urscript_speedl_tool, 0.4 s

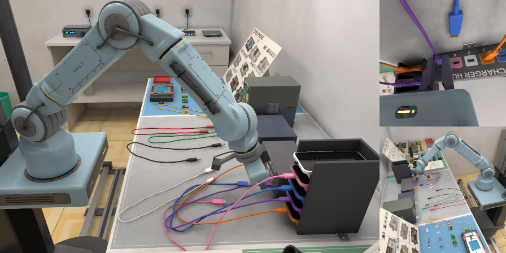R 186 491 596, 42 91 2, -5 0 100, 14. Base. Camera 532, 0 48 87, 100 0 0

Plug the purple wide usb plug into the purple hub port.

speedl(in_tool([-0.029, 0.001, 0.015, 0.00, 0.00, 0.00]), a=5)
rq_move(255)
set_base([0.000, 0.000, 0.000])
